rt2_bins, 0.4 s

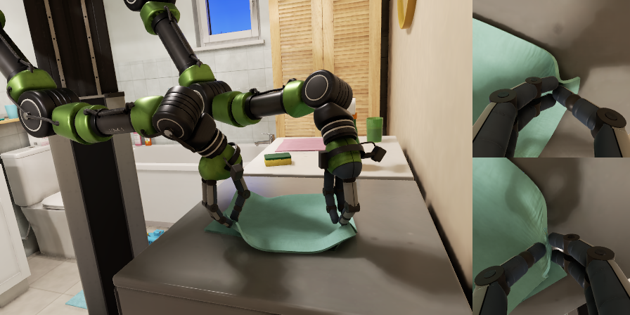R 527 218 907, 0 2 -100, 10 -99 -2, 2, tips 0 -15 146, 12 5 147, -12 5 148. L 656 399 909, -5 1 -100, 95 -31 -5, 0, tips 0 10 144, 12 -1 145, -12 -1 145. Camera 1120 -11 1191, -89 39 -25, 42 90 -9

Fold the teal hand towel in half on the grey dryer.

0 128 128 128 128 128 128 255 128 128 128 128 128 128 128 128 128 128 128 128 128 128 128 255 128 128 128 128 129 128 128 129 128
